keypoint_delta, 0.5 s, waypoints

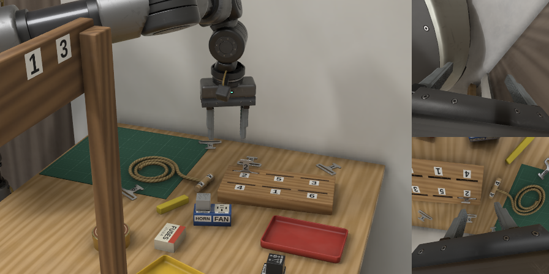R 45 557 1213, 0 100 7, -100 1 -9, 58. L -538 1192 1495, 9 99 5, 2 -5 100, 110. Camera 1466, 0 42 91, 100 0 0

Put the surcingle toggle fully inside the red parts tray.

R537521505498500478510499524 L499500500500500500501500500
